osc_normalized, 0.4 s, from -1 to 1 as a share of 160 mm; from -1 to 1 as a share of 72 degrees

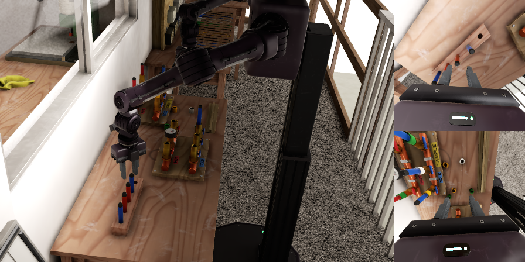R 380 -318 256, 0 0 -100, -100 -1 0, 46. L 495 354 158, 0 -1 -100, -73 -68 1, 35. Base. Camera 188 1592 1097, 6 -86 -51, -99 -10 6

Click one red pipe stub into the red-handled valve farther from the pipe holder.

[0.000, 0.000, 0.000, 0.000, 0.000, 0.000, 0.16, 0.007, 0.025, -0.048, 0.000, 0.000, 0.000, 0.36, 0.000, 0.000, 0.000]
